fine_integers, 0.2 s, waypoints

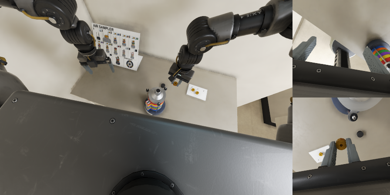R 443 -98 257, 0 -1 -100, 35 94 -1, 23. L 400 320 317, 0 0 -100, 29 -96 0, 110. Base. Camera 108 12 752, 39 8 -92, 20 -98 0
44286,-9843,25715,5559,30891,-116,2338,40034,32006,31687,31054,4679,5,11000,0,0,0

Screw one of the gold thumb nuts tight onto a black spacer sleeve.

43008,-6021,27215,3939,31169,11,0,40133,31926,31730,31048,4681,11,11000,40,0,-1
